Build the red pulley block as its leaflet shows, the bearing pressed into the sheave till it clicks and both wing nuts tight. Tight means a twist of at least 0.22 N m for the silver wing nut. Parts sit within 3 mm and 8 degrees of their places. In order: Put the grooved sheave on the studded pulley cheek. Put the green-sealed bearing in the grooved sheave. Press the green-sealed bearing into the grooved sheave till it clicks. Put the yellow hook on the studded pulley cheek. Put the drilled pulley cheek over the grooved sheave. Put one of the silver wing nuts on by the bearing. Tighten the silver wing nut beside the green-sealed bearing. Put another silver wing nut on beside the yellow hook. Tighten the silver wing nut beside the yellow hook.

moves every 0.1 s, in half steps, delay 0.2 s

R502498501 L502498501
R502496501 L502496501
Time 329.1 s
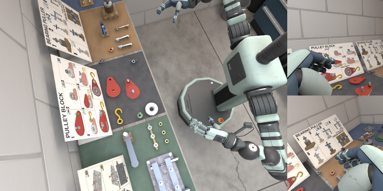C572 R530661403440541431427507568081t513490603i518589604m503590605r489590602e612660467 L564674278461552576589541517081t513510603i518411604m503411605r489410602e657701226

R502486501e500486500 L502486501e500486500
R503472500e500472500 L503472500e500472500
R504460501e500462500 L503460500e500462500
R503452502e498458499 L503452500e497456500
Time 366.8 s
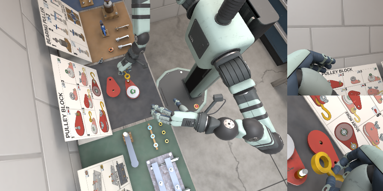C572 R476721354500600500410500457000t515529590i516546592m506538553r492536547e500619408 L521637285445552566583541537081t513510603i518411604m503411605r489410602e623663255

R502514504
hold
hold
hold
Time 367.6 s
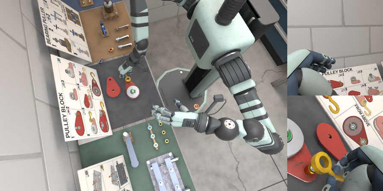C572 R476729354497600501410498456000t515529590i516546592m506538553r492536547e498625405 L521637285445552566583541537081t513510603i518411604m503411605r489410602e623663255

R500520503
R502518501
hold
L502498504
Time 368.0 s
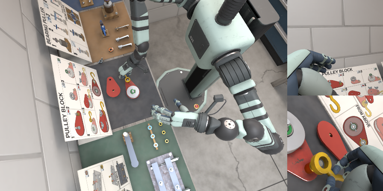C572 R475732354492600501411494455001t515529591i516546592m506538553r492536547e497628402 L521637285445552566583541537081t513510603i518411604m503411605r489410602e623663255

hold
hold
R502502504
R503506502
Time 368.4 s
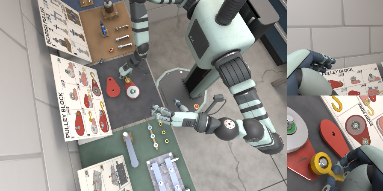C572 R475734354492600501411494455001t515529591i516546592m506538553r492536547e497629402 L521637285445552566583541537081t513510603i518411604m503411605r489410602e623663255

R502510501
R502512501
R500514503
R500512503
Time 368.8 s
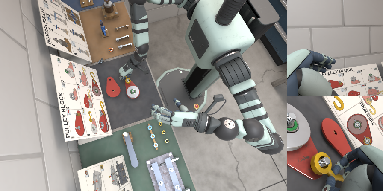C572 R475736354493600501411494455001t515529591i516546592m506538553r492536547e497630401 L521637285445552566583541537081t513510603i518411604m503411605r489410602e623663255

R500508503
hold
hold
hold
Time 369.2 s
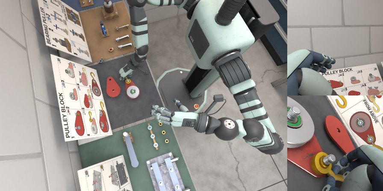C572 R475738354492600501411494455001t514529591i516546592m506538553r492536547e496632401 L521637285445552566583541537081t513510603i518411604m503411605r489410602e623663255

Rt501503499i501497498
Rt500499500i500499500
Ri500501500
Rt500499500
Rt500499500i500501500
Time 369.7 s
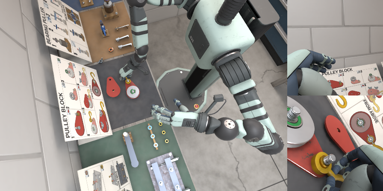C572 R475738354492600501411494455001t515528591i516547592m506538553r492536547e496632401 L521637285445552566583541537081t513510603i518411604m503411605r489410602e623663255

Rt500499500i500501500
Rt500495500i499506499
Rt500494499i499508499m500499504r500499504
Rt500496500i499506500m500500505r500498505
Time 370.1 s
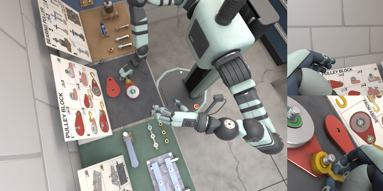C572 R475738354492600501411494455004t515527591i515548592m506538553r492536547e496632401 L521637285445552566583541537081t513510603i518411604m503411605r489410602e623663255

Rt500499500m500500506r500499506
R502494501t500501500m500500505r500499505
R502488501m500499504e498496509
R503480502
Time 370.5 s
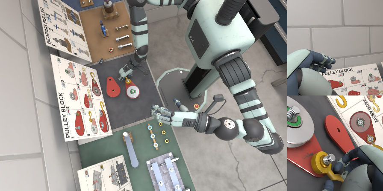C572 R475738354492600501411494455012t515522591i514555591m506537558r492534552e496632401 L521637285445552566583541537081t513510603i518411604m503411605r489410602e623663255

R502472504
R502466501
R502466501
R500474503
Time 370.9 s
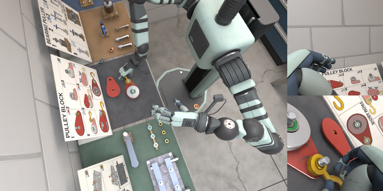C572 R475734354493600501411494455011t514523590i514556592m506536562r492533555e496630402 L521637285445552566583541537081t513510603i518411604m503411605r489410602e623663255

R500488503
hold
hold
R502498501t500500501i500501502m499500501
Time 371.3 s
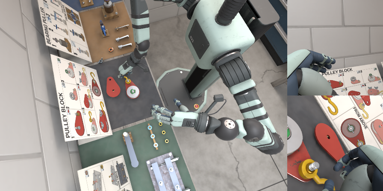C572 R475729354492600501411494455011t514523590i514556592m506536562r492533555e498626404 L521637285445552566583541537081t513510603i518411604m503411605r489410602e623663255

Rt500495507i499508508m499501510r500499505
Rt500483513i500520513m498510528r499502522
Rt500474512i502526510m498535539r498524543
Rt499474506i504523504m499546532r497548541
Rt498483500i504511500m500538514r499548523
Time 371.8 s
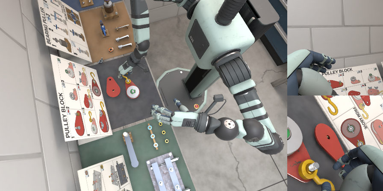C572 R475729354492600501411494455022t515517598i513566601m505537575r492532563e498626404 L521637285445552566583541537081t513510603i518411604m503411605r489410602e623663255

Rt498492498i502505499m500524502r500534504
Rt499497499r500517498
hold
Ri500501500r500503499
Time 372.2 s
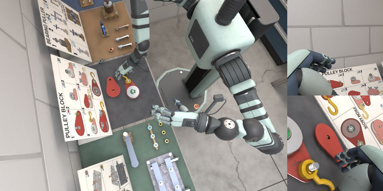C572 R475729354493600501411494455081t513491604i518588605m503584606r490582604e498626404 L521637285445552566583541537081t513510603i518411604m503411605r489410602e623663255

R497488498498504499500
R487464490495510496500
R469448471491516496500
R442448444489522494500
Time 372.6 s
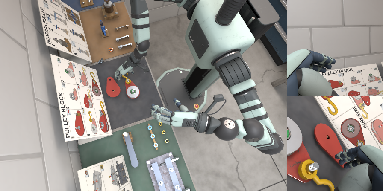C572 R475728354493600501411494456081t512490603i518590604m503589605r489590602e498625404 L521637285445552566583541537081t513510603i518411604m503411605r489410602e623663255

R429468428489526492500
R428500430489526492500
R447524447489520494500
R475534476494510498500
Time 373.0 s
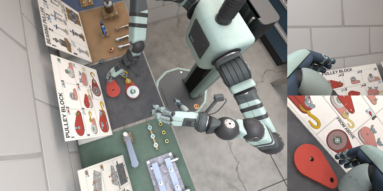C572 R464719342497600494404496471081t512489603i518589604m503589605r490590602e500624401 L521636285445552566583541537081t513510603i518411604m503411605r489410602e623663255

R494528498
R502512504
hold
hold
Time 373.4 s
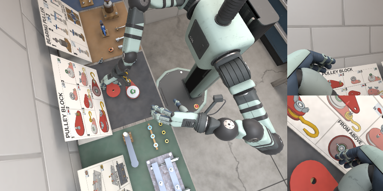C572 R456725335500599490402498480081t513490603i518589604m503589605r490590602e499632394 L521637285445552566583541537081t513510603i518411604m503411605r489410602e623663255

hold
R498518506
R494534511
R496538509
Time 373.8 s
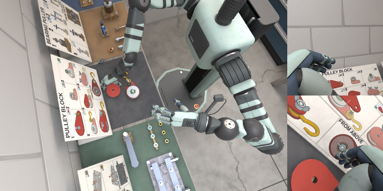C572 R457725335499599490402497480081t513490603i518589604m503589605r490590602e499633394 L521637285445552566583541537081t513510603i518411604m503411605r489410602e623663255

R499534504
R503528502
R500518503
R500510503
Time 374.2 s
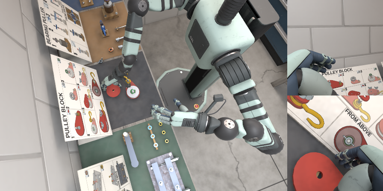C572 R456733336500599490402498480081t512489603i518589604m503589605r490590602e498638393 L521637285445552566583541537081t513510603i518411604m503411605r489410602e623663255

hold
hold
Rm500501500
hold
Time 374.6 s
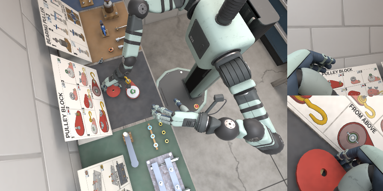C572 R455736336499599490402497480081t512489603i518589604m503589605r490590602e497640393 L521637285445552566583541537081t513510603i518411604m503411605r489410602e623663255

R503502502
R504502501m501502500
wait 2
Rt500508501i500497501m500496500r500496500
Rt500510501i500495501m500494500r500495500
Rt500506501r500495500
Rt500501501i500494500m500493501r500495500
Ri500500501m500493501r500495500
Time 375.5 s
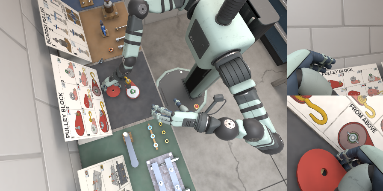C572 R456736336498599490402496480081t513494604i518586605m503589605r490586602e497640393 L521637285445552566583541537081t513510603i518411604m503411605r489410602e623663255

Rr500495500
Rr500495500
Rt500501500m500494500r500495500
Rr500499500
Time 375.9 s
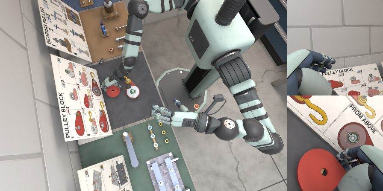C572 R455736336499599490402497480080t512493604i518586605m503586605r490580602e497640393 L521637285445552566583541537081t513510603i518411604m503411605r489410602e623663255

Rm500494500
Rm500494501
Rm500494501
Rm500494501
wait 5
Rt500507501i500498500m500498500r500499500
Rt500514502i500494501m500496500r500498500
Rt501520502i500490502m500494500r500497500
Rt501519502m500492500
Rt501519501i500489502m500492500r500496500
hold
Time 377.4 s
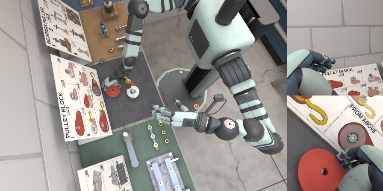C572 R455735336499599490402496480074t512496604i518584605m503582605r489578602e497640393 L521637285445552566583541537081t513510603i518411604m503411605r489410602e623663255

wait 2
R506500502
R506498502
R503496502
R503492502
R503488502
R500484503
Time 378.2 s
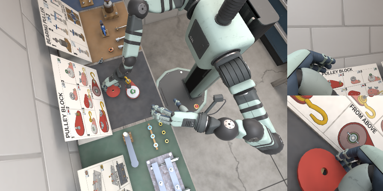C572 R456735336499599490402497480074t513496604i518584606m503581605r489578602e497640393 L521637285445552566583541537081t513510603i518411604m503411605r489410602e623663255

R500484503
hold
R500492503
hold
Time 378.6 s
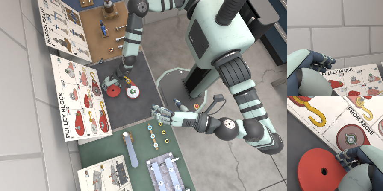C572 R456733336499599490402497480073t513496604i518584606m503581605r489578602e498638393 L521637285445552566583541537081t513510603i518411604m503411605r489410602e623663255

Rt499518502i499490502r501496500
R502494501500498500500
R504480501
R509462502499496502500e500478513
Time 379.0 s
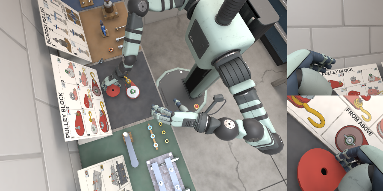C572 R456733336499599490402497480074t513496604i518584606m503581605r489578602e498638393 L521637285445552566583541537081t513510603i518411604m503411605r489410602e623663255

R516452502499494502500
R524452501500494500500
R538466499500494500500
R550480497500494500500
